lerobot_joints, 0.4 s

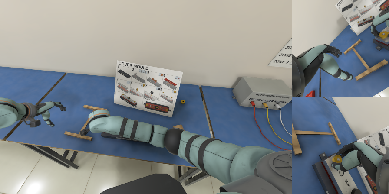R joints 44 -1 -51 79 30 -103 96, 469 84 74, 0 0 -100, 100 -1 0, 27, tips 17 20 104, 21 59 105, 4 62 105. L joints 48 75 -56 107 78 -49 41, 500 275 172, 1 -7 -100, -92 39 -4, 70, tips 13 2 104, 20 -81 105, 5 -81 106. Torso joints 319. Base. Head -16 45. Camera 99 -19 648, 64 -20 -74, -27 -96 2
{"right_j1.pos": 44.3, "right_j2.pos": -1.1, "right_j3.pos": -51.3, "right_j4.pos": 79.1, "right_j5.pos": 30.5, "right_j6.pos": -102.6, "right_j7.pos": 96.0, "right_grip.pos": 34, "right_thumb_x.pos": 17.0, "right_thumb_y.pos": 20.5, "right_thumb_z.pos": 104.2, "right_index_x.pos": 20.6, "right_index_y.pos": 59.2, "right_index_z.pos": 105.1, "right_middle_x.pos": 4.5, "right_middle_y.pos": 61.6, "right_middle_z.pos": 105.3, "left_j1.pos": 48.3, "left_j2.pos": 74.8, "left_j3.pos": -56.2, "left_j4.pos": 107.5, "left_j5.pos": 77.6, "left_j6.pos": -49.2, "left_j7.pos": 41.4, "left_grip.pos": 86, "left_thumb_x.pos": 12.6, "left_thumb_y.pos": 1.6, "left_thumb_z.pos": 104.3, "left_index_x.pos": 20.1, "left_index_y.pos": -80.5, "left_index_z.pos": 105.3, "left_middle_x.pos": 5.3, "left_middle_y.pos": -80.6, "left_middle_z.pos": 105.6, "t1.pos": 319.3, "forward.pos": 0.0, "left.pos": 0.0, "turn_left.pos": 0.0, "pan.pos": -15.9, "tilt.pos": 44.7}

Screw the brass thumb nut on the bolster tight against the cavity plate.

{"right_j1.pos": 44.3, "right_j2.pos": -1.2, "right_j3.pos": -51.2, "right_j4.pos": 79.0, "right_j5.pos": 30.5, "right_j6.pos": -102.7, "right_j7.pos": 96.0, "right_grip.pos": 48, "right_thumb_x.pos": 12.9, "right_thumb_y.pos": 13.6, "right_thumb_z.pos": 104.2, "right_index_x.pos": 20.2, "right_index_y.pos": 63.9, "right_index_z.pos": 105.1, "right_middle_x.pos": 5.5, "right_middle_y.pos": 63.9, "right_middle_z.pos": 105.4, "left_j1.pos": 48.2, "left_j2.pos": 74.9, "left_j3.pos": -56.2, "left_j4.pos": 107.4, "left_j5.pos": 77.7, "left_j6.pos": -49.0, "left_j7.pos": 41.2, "left_grip.pos": 86, "left_thumb_x.pos": 12.5, "left_thumb_y.pos": 1.6, "left_thumb_z.pos": 104.3, "left_index_x.pos": 20.0, "left_index_y.pos": -81.3, "left_index_z.pos": 105.2, "left_middle_x.pos": 5.2, "left_middle_y.pos": -81.0, "left_middle_z.pos": 105.5, "t1.pos": 319.2, "forward.pos": 0.2, "left.pos": 0.1, "turn_left.pos": 0.0, "pan.pos": -15.8, "tilt.pos": 44.7}
